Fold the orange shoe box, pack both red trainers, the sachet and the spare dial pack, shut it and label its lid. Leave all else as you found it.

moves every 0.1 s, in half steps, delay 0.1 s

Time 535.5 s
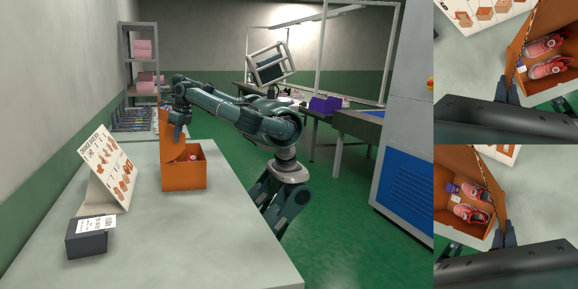C517 R443585621485598486432500574001e487551693 L459584534480598508537500593001e527551485

R530504462500554503500e498472475 L514500546500446503500
R528506461498554506500 L510502547500446506500
R525510461497552510500 L508506549501448511500
R528520464493546520500 L514516546500454521500
R533532473490538531500 L522526539498464533500
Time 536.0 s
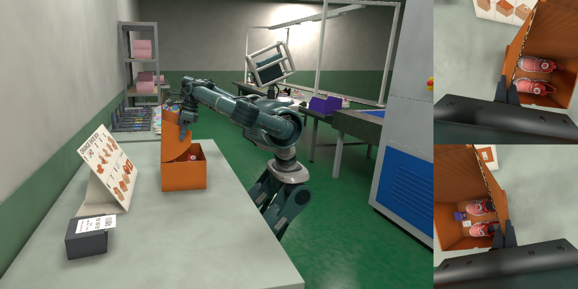C517 R451587611473596495479500598001e486544687 L463586546472596496485500599001e524546489

R536546489491520542500 L529542527494482545500
R536558501491502550500 L534554513490498552500
R532566509494492553500 L535560506486508554500
R528562510498490548500 L530556502484510547500
R519540506499492528500 L519534503490508528500e495514496
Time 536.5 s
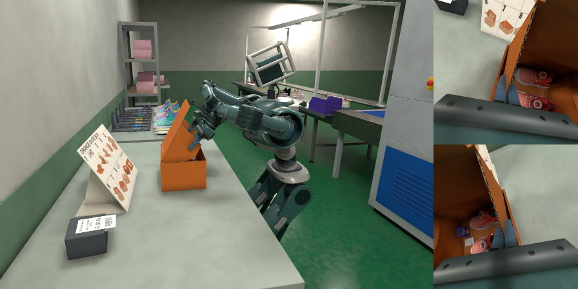C517 R460600611433573490489504599001e487546690 L471599550433573486475495597001e527549486

R506514500502496507500
L499500504
R500504497 L497500503497504497500
hold
hold
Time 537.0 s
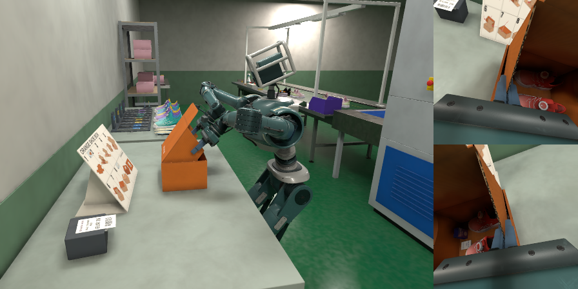C517 R462603611427567488487504599001e486548689 L473602550427567485477496597001e527551485

R500504497501498498523
hold
R498502499503498500500
hold
L499500502
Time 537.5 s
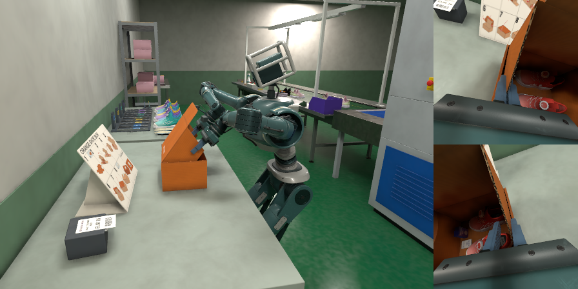C517 R462603611427567488487503599024e485549689 L473602550427567486478496597001e527551485

hold
R502496501500500497500
R520476507504496485500
R540454515508494472520e530462526
R542446522500496463500
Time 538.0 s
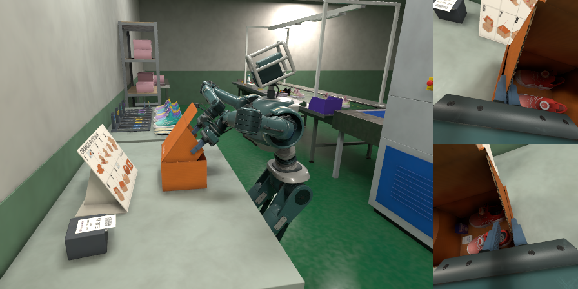C517 R465600612433573488485502599024e487547690 L472602550427567486478496597001e527551485

R532448527488498458500
R515458531472500455500
R503466534461504456500
R496468533457508455500
R494468529458508454500
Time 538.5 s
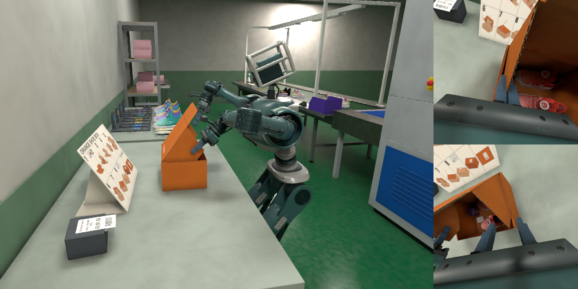C517 R470588620465589469491529595044e499549708 L473602550427567486478497597001e527551485

R494470519458508454500
R495470509455508454500
R494470500457508455500
R491470498457508455500
R491470498457506455500
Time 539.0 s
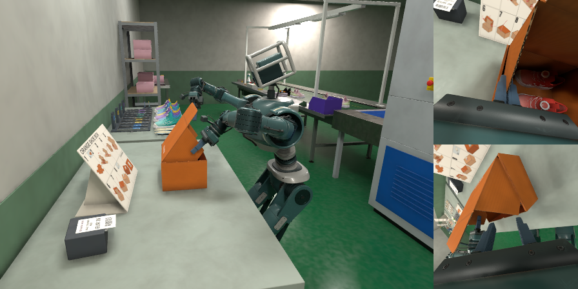C517 R469579623498576435519564575044e507560719 L473602550427567486478497597001e527551485

R491468498457506455500
R491466498458508454500e509516508
R491466498458508454500
R488464498457508455500
R487464500457508455500
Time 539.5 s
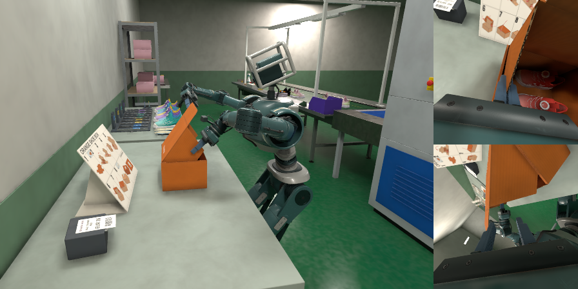C517 R466570623518540410554573543044e509566721 L473602550427567486478497597001e527552485

R486464501455508454500
R487466494458506457500
R496476468471504473500
R507488443486502486500
R513496432
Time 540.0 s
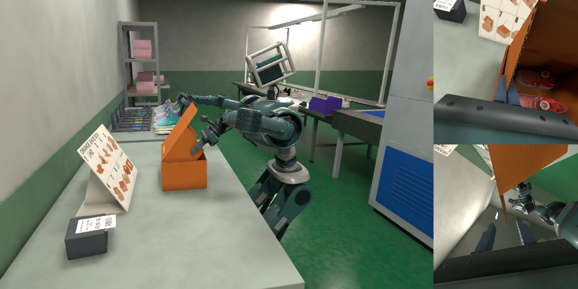C517 R463562618519501402579560516044e509572722 L472602550427567486478497597001e527552485

R513500435498500499460
R508500460500500500460
R503500487500500500461
hold
hold
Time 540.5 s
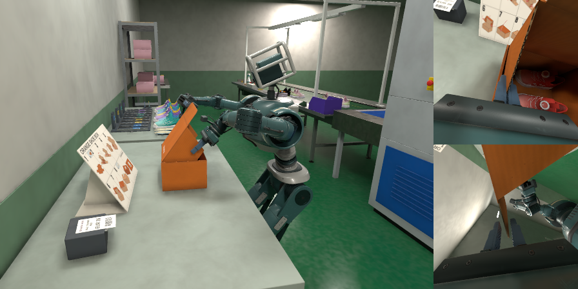C517 R465562607519499402580558515017e503572717 L473602550427567486478497598001e527552485

hold
hold
hold
hold
hold
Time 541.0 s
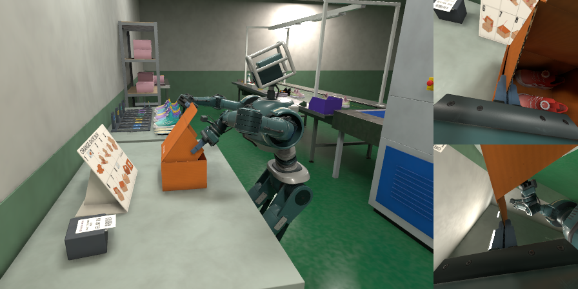C517 R465562607519499402580558515001e504572718 L472602550427567486478497597001e527552485

L500500500500500500523
hold
hold
R500500500502500501500
hold
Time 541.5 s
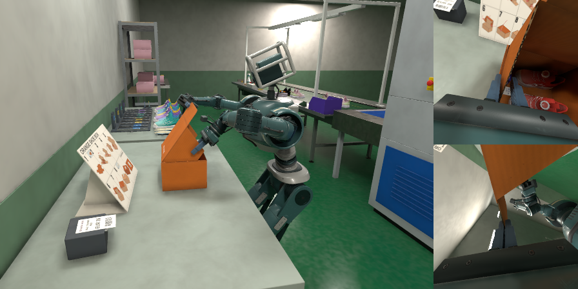C517 R465562607519499402580558515001e504572718 L472602550427567486478497598024e527552485

hold
L513486500501502493500
L536460501501504477500
L548446496510504467520
L543446487525504464500
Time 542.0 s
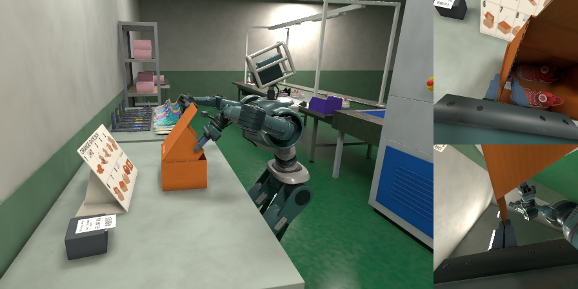C517 R465562607519499402580559515001e504572718 L478596550435575488480498598024e529549484

R510508501498500514500 L529454478540500466500e574514450
R523522504495500537500 L519460469553496469500e580534450
R532534506490500555500 L501460459552494473540e570540457
R533540504489500559500 L478454445543498477540e546530476
R530544505491500560500 L447448439520504486537
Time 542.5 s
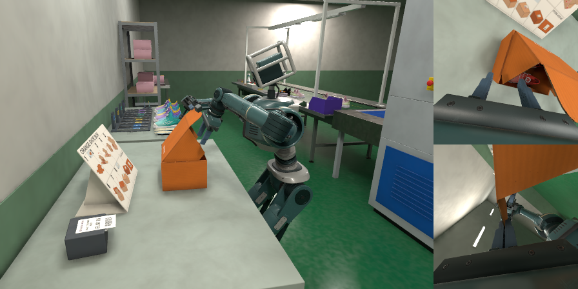C517 R471566608519499402559580510001e507574720 L482584542459589522474466590058e548553473

R527544505489500562500 L417450440490512497500
R522544505489500562500 L398468469472514502500
R517546504489500562500 L389492513471510504500
R513544503488500561500 L392514553473506504500e398462574
R509544502489500559500 L403528577477502502500
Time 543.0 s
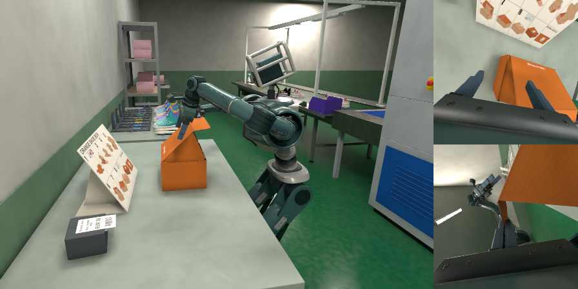C517 R478578609519500402505600501001e512580723 L458575536463592516482476595090e536550480

R504542501491500560500 L411532590482500500500
R502542501488502561500 L414536592484500500500
R499540502488502561500e504510501 L414538592484500500500
R494536500488500561500e497514495 L413538594483500501500
R490532499488500561500e497520495 L421546587483500501500
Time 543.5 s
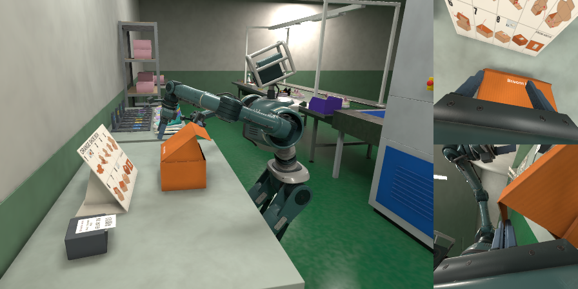C517 R479589609519501402451587491001e514584724 L434584559465594502482491598090e511545506

R490534499488502561500e498524493 L435564576486500501500
R487532497488502561500e495524490 L458584553490500502500
R484528497488500561500e494520492 L481600529
R487520497490500546500e495518493 L504600511
R494510498495500522500 L519588506
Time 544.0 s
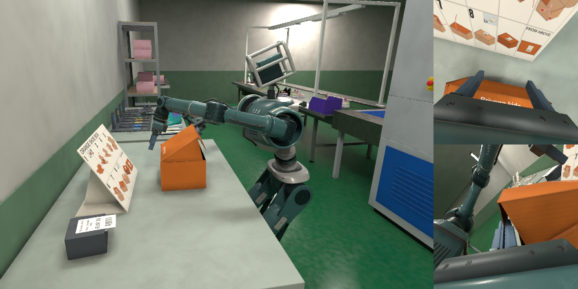C517 R476598609519502402413546484001e512590722 L422605573465594494482500598090e499553528

R506494500501500493500 L526560506
R514484502505500463500 L530528507
R521478502508500444500 L525506505
R522478505511500438500 L512500502
R519476503511500441521
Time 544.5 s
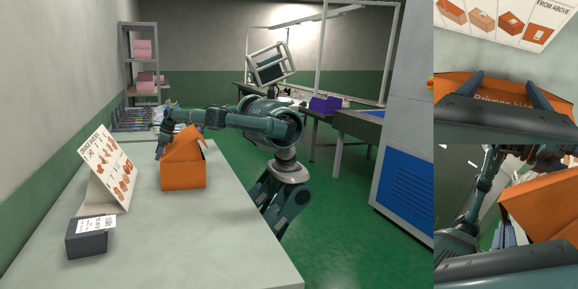C517 R478595609518501402428568487001e513589722 L428616574464593494482499598090e499558523

R512476502509500450500
R506476502508500454500
R506474502508500454500
R504478501507500464500
R503486500504498480500
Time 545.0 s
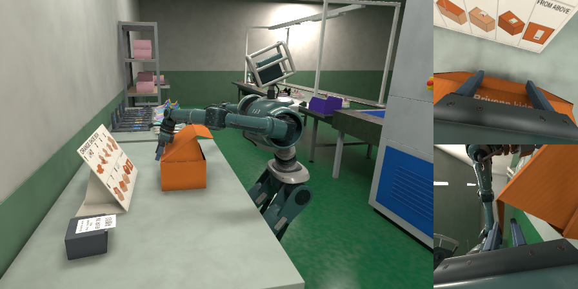C517 R481589610518501402467594494022e515584724 L428616575465593494482500598090e499558523

R503492500502498488500
R503494500502500491500
R495494525501500493500
R481494568500500497500
R485474574
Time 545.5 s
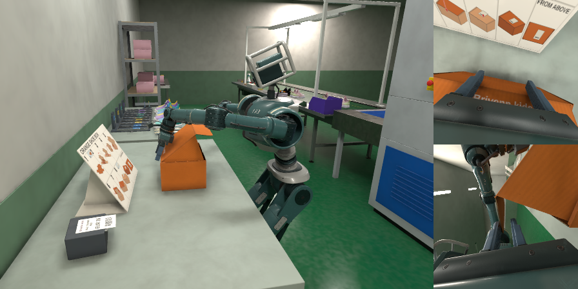C517 R480586614519501402477597496022e517582725 L428616575465593494482500598090e499558523

R505440541
R515436510
R510466501
hold
hold
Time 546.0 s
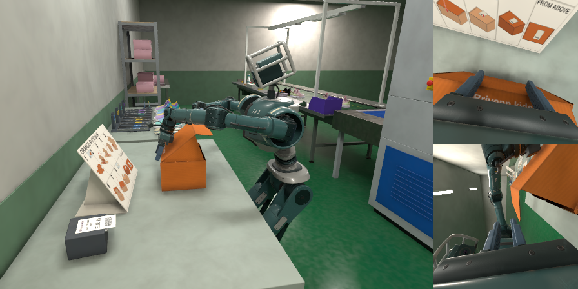C517 R481576622519501402476597496022e524577729 L428616575465593494482500598090e499558523

hold
R499494470501500493500
R500490442503500487500e456506481
R500488432503500484500
R502488439503500484500
R503494463
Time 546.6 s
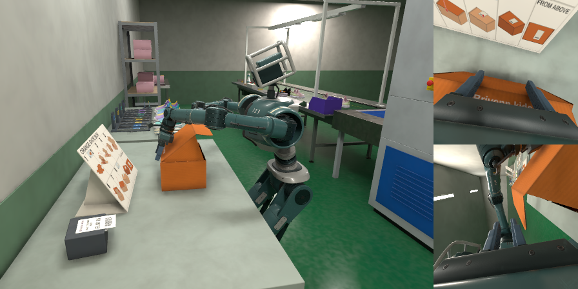C517 R481574612519500402484599497022e516579725 L428616575465593494482500598090e499558523

R499504489
R500528500497502516500
R502554501494502532500
R504554501492500540500
R506542502491500545500
